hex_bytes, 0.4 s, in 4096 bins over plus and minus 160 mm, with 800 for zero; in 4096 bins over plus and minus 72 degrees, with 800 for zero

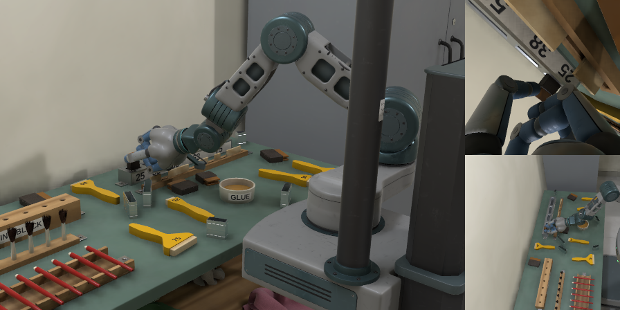R -229 547 1568, -74 41 53, -59 -3 -81, 18, tips 0 -18 156, -15 0 128, 0 20 160, 23 0 97. Base. Camera 615, 1 33 95, 100 -2 0

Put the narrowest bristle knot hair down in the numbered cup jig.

833800817800800800FA6800800800800800800800800800800800800800800800
